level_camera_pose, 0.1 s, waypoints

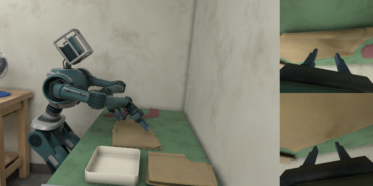R 76 492 1356, 66 75 -2, 4 0 100, 57. L -99 477 1486, 58 81 -3, 28 -17 95, 57. Base. Camera 551, 1 20 98, 100 -7 0
R519623589566575498504500600057 L475619621558581497528483595057 B500500500

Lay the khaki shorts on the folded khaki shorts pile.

R519623589566575498504499600057 L474620615560580497524486596057 B499500500
